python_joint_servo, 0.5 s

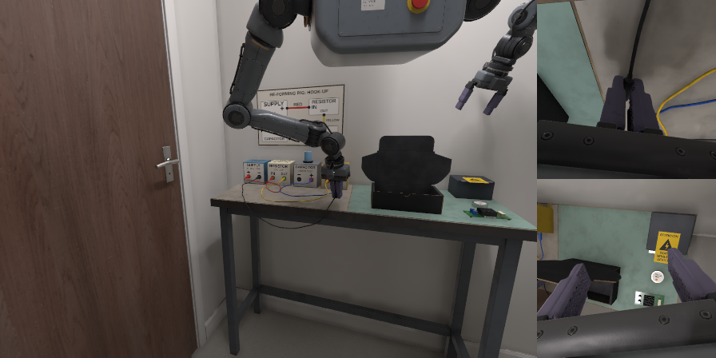R joints 39 124 -67 136 -31 7 -67, 288 -457 348, 37 20 -91, 1 -98 -21, 94. L joints 28 32 -91 109 -34 -64 93, 239 35 38, 23 -15 -96, 53 85 0, 10. Torso joints 714. Base. Camera -731 231 324, 97 7 -22, 7 -100 -3
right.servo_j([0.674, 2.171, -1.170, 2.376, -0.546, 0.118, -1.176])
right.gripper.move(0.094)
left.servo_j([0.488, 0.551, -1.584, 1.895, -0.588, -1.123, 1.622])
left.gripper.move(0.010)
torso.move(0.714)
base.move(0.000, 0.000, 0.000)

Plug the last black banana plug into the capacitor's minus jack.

left.servo_j([0.430, 0.629, -1.232, 1.946, -0.982, -1.076, 1.812])
left.gripper.move(0.000)
